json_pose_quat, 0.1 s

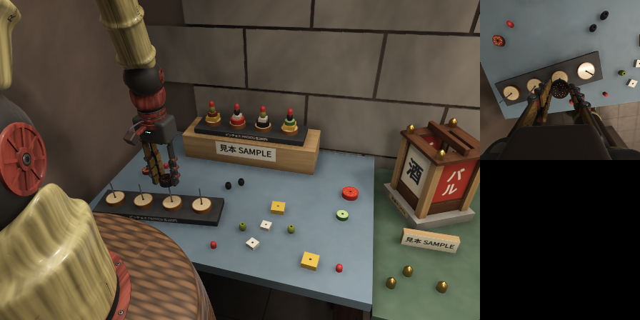R 520 190 126, 1 0 -100, -5 -100 0, 40. Base. Camera -76 -282 685, 75 32 -58, 36 -93 -5
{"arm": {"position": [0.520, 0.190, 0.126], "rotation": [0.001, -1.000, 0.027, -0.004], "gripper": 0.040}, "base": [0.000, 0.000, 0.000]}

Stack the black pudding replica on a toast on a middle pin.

{"arm": {"position": [0.521, 0.190, 0.121], "gripper": 0.036}}
